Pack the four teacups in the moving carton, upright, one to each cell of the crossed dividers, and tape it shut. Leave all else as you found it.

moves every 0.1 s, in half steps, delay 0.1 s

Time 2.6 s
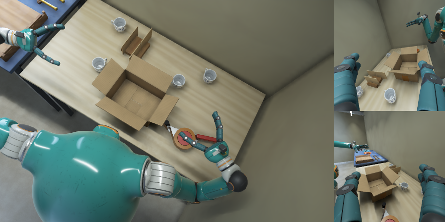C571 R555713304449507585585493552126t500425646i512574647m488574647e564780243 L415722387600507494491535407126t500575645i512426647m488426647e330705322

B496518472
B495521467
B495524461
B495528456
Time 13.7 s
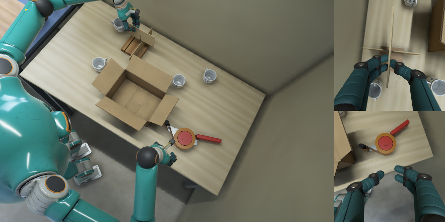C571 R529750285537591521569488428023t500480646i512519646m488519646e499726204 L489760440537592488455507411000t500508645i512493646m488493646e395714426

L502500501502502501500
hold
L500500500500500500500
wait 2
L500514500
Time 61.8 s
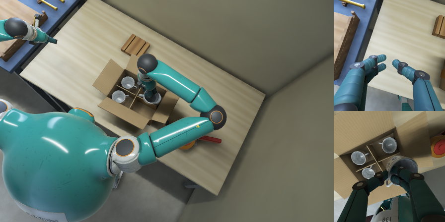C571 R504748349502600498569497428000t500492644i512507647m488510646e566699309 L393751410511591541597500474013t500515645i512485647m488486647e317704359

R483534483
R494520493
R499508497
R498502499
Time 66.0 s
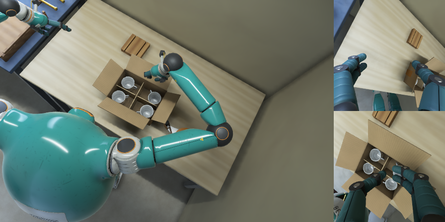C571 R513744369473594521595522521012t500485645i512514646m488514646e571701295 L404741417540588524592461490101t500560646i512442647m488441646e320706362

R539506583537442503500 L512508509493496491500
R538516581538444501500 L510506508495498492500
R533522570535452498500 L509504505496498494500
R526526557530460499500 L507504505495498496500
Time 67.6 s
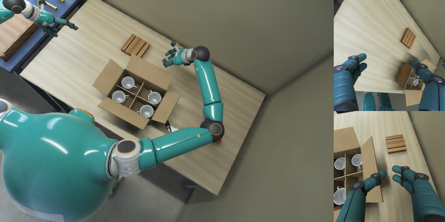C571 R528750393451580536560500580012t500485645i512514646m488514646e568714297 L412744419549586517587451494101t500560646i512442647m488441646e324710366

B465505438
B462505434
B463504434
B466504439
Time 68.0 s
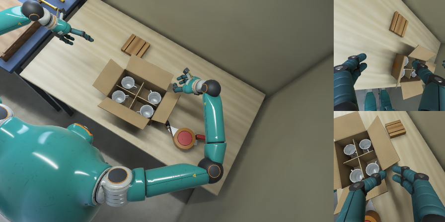C571 R541749359459580545573500568012t500485645i512514646m488514646e564714258 L432744406551586508585451478102t500560646i512442647m488441646e336710370

B471504448
B478503461
B487501477
hold
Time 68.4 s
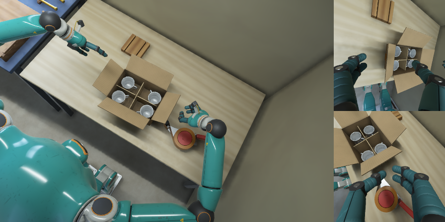C571 R548749328467579551583500555012t500485645i512514646m488514646e554714225 L448744392552586500580452464102t500560646i512442647m488441646e347710372

hold
hold
hold
R499498497
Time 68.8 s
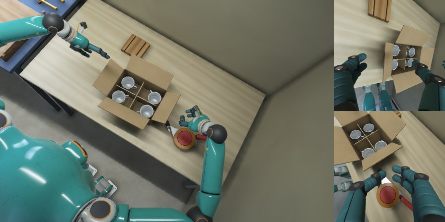C571 R549750326467580551584500554012t500485645i512514646m488514646e553715222 L450744391552586499579452463102t500560646i512442647m488441646e348710372

hold
hold
hold
hold
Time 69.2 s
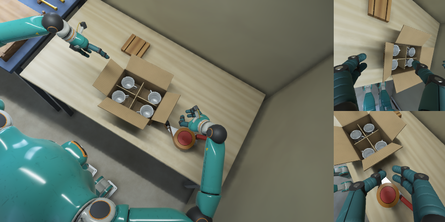C571 R549749325467580551584500554012t500485645i512514646m488514646e553714222 L450744391552586499579451463102t500560646i512442647m488441646e348710372

R493520502t500501500i500499500m500499500 L512516496
R486546503t500505500i500496500m500496500 L526536493
R478572507 L540558490498502499500
R473588509t500505500i500496500m500496500 L549568489499502497500
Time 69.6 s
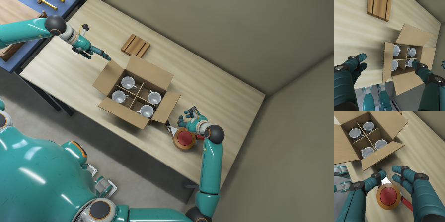C571 R547754326467580551584500554011t500486645i512513646m488513646e553717222 L452748390552586499579452463102t500560646i512442647m488441646e350712373

R470596510502502501500t500505500i500496500m500495500 L554576486
R470588510t500505500i500496500 L554570486501502498500
R465560513t500504500i500496500m500495500 L549546484
R461524517i500495500m500496500 L543518482
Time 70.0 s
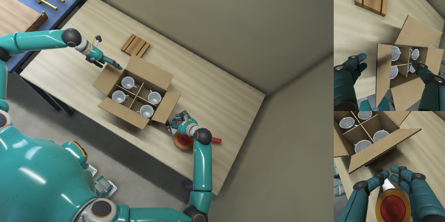C571 R541774328467579552584500553000t500492645i512509646m488508647e552726222 L464763387553585497578450462102t500560646i512442647m488441646e359722375

R466480517498500499500t500506497i500495498m500495498 L541482481502500501500
R466450515t500515492i500489494m500489494 L539460481501500503500
R458438521496500499500t500524485i500483490m500482490 L542458479502500505500
R444442528494500498500t500517491i500487494m500487494 L545470478503500508500
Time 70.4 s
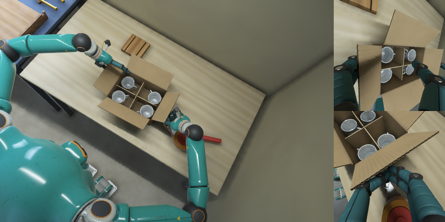C571 R533771332468579552585500553000t500496644i512504645m488504646e552726226 L473761383552585498578451461102t500560646i512441647m488441646e369723376

R436458534494500498500t500509495i500493497m500492497 L550482476503500508500
R434478533496500499500t500502499i500499500m500498499 L555492474503500508500m500502501
R437498532496500499500t500498501i500501501m500501501e494496549 L558506471505500510500m500503501
R442512529496500499500i500501500m500501500 L557520473508500514500i500502500m500504501
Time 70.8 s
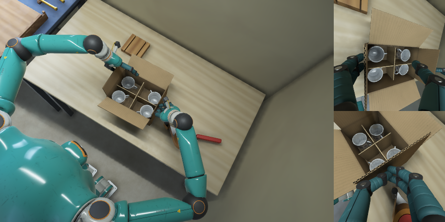C571 R520763338469582549585500553000t500498643i512504645m488503645e552722235 L484757378547588500581457460104t500560646i512440647m488438646e383720377

R450528524496500499500t500499500 L550534476509500516500m500506501
R458536521496498499500t500503498i500497498m500497498 L542542479508500518500i500501500
R468538516t500503498i500496498m500495498 L534546483510500519500m500507502
R479536509498500499500t500505498i500495498 L526546486510500519500m500509502
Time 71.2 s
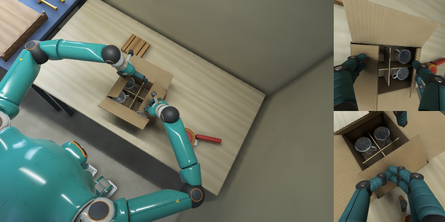C571 R509767343471584546585500553000t500497644i512505646m488505646e550724244 L494763373535594506586471458104t500560645i512441647m488436645e399720374

R488532504496500499500t500505498m500494499 L519544490508500518500m500511502
R495526502t500507497i500494498m500494498 L515542495508500518500m500512502
Ri500494498m500493498 L512538496512500524500m500512502
R503508497t500508496i500493497m500493497 L512534496513500528500
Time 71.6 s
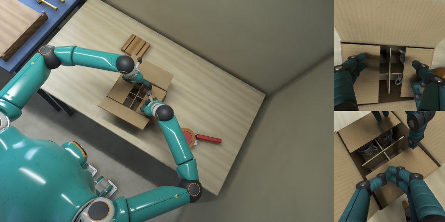C571 R506772345471585545584500554000t500498644i512504645m488503645e548727247 L498772371520597514589488456103t500560645i512441647m488440646e412720370

R517496483t500509496i500493497 L507522498508500518500
R536486467t500507497i500495498m500494498 L502510501
R555470450t500500499i500500501m500501500
R563460436500504500500t500499500i500501500m500501500 Lm500502501
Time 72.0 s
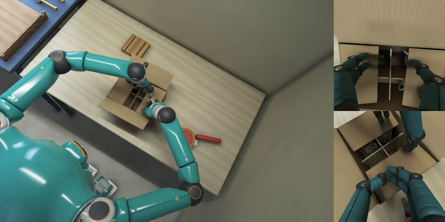C571 R509771341471585545584500554000t500498644i512504645m488503646e550726243 L499775370506598520590504456100t500560645i512441647m488445647e421719365

R554468420496520500500 Lm500501501
R533482412492540499500 Lm500500501
R508500417487554500500 Lm500499500
R486514429485562501500
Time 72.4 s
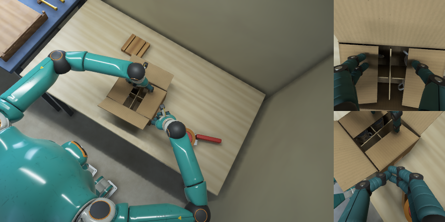C571 R520765324479586546592501539000t500497644i512505646m488505646e553717225 L499775370506598520590503456099t500559646i512441647m488445648e421719365

R478520434483566500500 Lt500501500m500498499
R475522435483566500500 Lm500497499
R466524438483566500500
R453524448485564501500 Lm500496500
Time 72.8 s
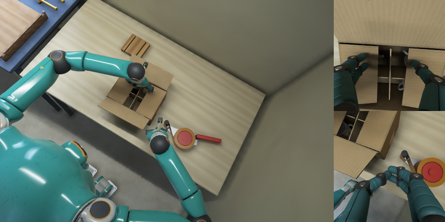C571 R517769309501591541600502492000t500497644i512505646m488505646e553714219 L499775370507598520590503456100t500559646i512441647m488445647e421719365

R433522479489546500500i500499500 Lm500496500
R411522509494526500500e487550615 Lt500502500m500495500
R406518529
R419510540498504499500 Lm500495499
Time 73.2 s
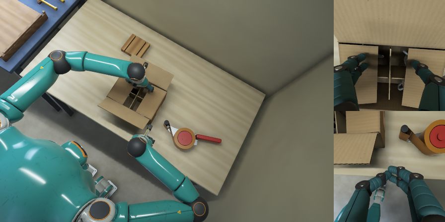C571 R503774303514594532591500458000t500497644i512505646m488505646e552723235 L500775370507598520590503456100t500559646i512441647m488443647e421719365

R462486550
R503460559
R522444560
R527440557
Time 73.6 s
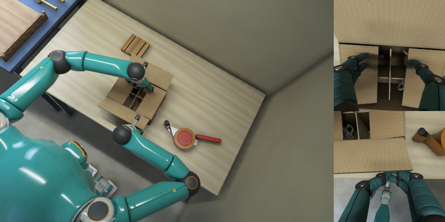C571 R494771313516594531590499456000t500497644i512505646m488505646e547726253 L500775370507598520590503456103t500560646i512441647m488441647e421719365

R530448563
R534462568
R536490574m500499500
R536518574
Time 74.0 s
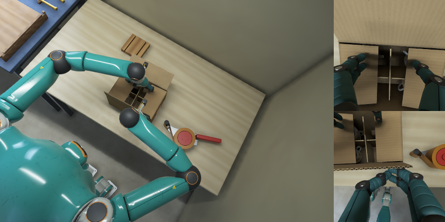C571 R500760327515594530590499456000t500497644i512505646m488505646e546719258 L500775370507598520590503456104t500561646i512441647m488440646e421719365

R531544561 Lm500499500
R525556546i500499500 Lt500499500
R517554530
R511544517 Lm500500501
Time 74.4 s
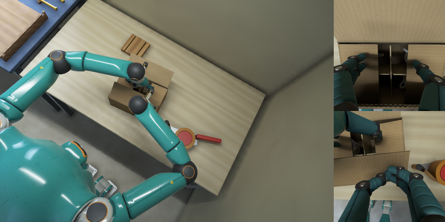C571 R506767340515594530590500456000t500496644i512504645m488504646e543722263 L500775370507598520590503456104t500561645i512441647m488439646e421719365

R505530508t500510495i500492496m500493497 Lm500501500
Rt500519489i500485492m500487494 Lt500499500
Rt500524485i500482490m500484492
Lt500498500m500502501
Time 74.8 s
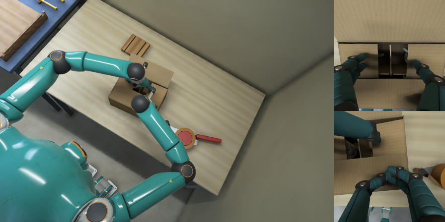C571 R508771342515594530590500457000t500498643i512503645m488502643e542724263 L500775370507598520590503456104t500561645i512441647m488439646e421719365

Rt500521487 L497504503t500495500i500504500m500506501
L496486505i500505500m500507501
Rt500517489i500486493m500487495 L495464509500502500500t500495500i500505500m500506500
Rt500511493i500491495m500492497 L494440517499514497500i500505500m500506500
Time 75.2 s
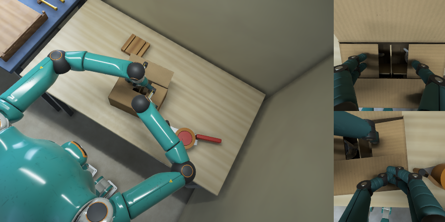C571 R508771342515594531590500457000t500500643i512502645m488501643e542725263 L499773370507598520590503456099t500558645i512444646m488441646e420718365

Rt500505497i500496498m500497500 L495426524498528493500m500505500
Rt500499500i500501500m500502502 L498438529499546491500t500498500
Rt500497501i500503501m500504503 L501456530498560489500t500497500
Rt500497500 L503466533498564489500t500497500i500504500m500504500
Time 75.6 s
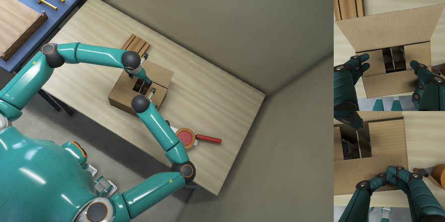C571 R508771342515594531590500457000t500498643i512503645m488502643e542725263 L498760375515597518578499438090t500555645i512448646m488448647e415711368

Rm500504503 L503468533499564487500t500485501i500513500m500512500
L504472536499564487500t500497500i500503500m500503500
L503480537499564487500t500501500i500497500m500497500
Rt500499500m500505503 L503488542500564487500
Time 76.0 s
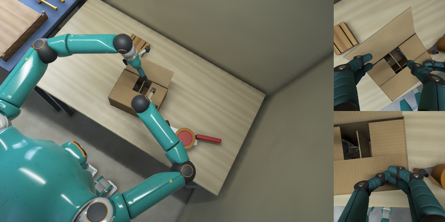C571 R508771342515594531590500457000t500495643i512505646m488502643e542725263 L499752381529596505539493408073t500546646i512456647m488456647e409710372

L504498546500564487500
L502508550500564487500
Ri500499500 L502516552500562487500
L502534546500552489500
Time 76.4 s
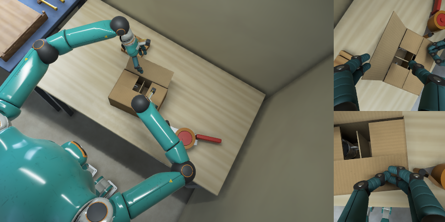C571 R508771342515594531590500457000t500495643i512505646m488502643e542725263 L500751390536592488491490401085t500552645i512450647m488449647e410711371

L503554533501542492500
Rt500499500 L500570517501524496500
L497572501
Rm500506504 L490550481
